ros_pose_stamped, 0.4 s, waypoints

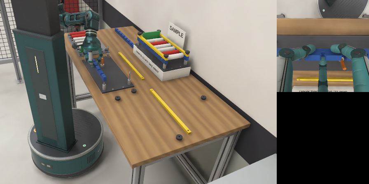R -20 -257 77, 5 -6 -100, 96 27 3, 31, tips 0 -29 152, 25 15 151, -11 7 154. Base. Camera -1112 -858 756, 78 24 -57, 33 -94 7
pose: {position: {x: -0.0199, y: -0.2567, z: 0.0771}, orientation: {x: 0.603, y: 0.797, z: -0.010, w: 0.040}}
gripper: {position: 0.0311}
thumb: {thumb_x: 0.0000, thumb_y: -0.0290, thumb_z: 0.1517}
index: {index_x: 0.0254, index_y: 0.0147, index_z: 0.1511}
middle: {middle_x: -0.0115, middle_y: 0.0066, middle_z: 0.1542}
base: {forward: 0.0000, left: 0.0000, turn_left: 0.000}

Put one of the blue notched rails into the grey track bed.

pose: {position: {x: -0.0199, y: -0.2563, z: 0.0540}, orientation: {x: 0.603, y: 0.797, z: -0.010, w: 0.040}}
gripper: {position: 0.0161}
thumb: {thumb_x: 0.0000, thumb_y: -0.0248, thumb_z: 0.1510}
index: {index_x: 0.0208, index_y: 0.0119, index_z: 0.1494}
middle: {middle_x: 0.0019, middle_y: -0.0010, middle_z: 0.1467}
base: {forward: -0.0002, left: 0.0000, turn_left: 0.000}
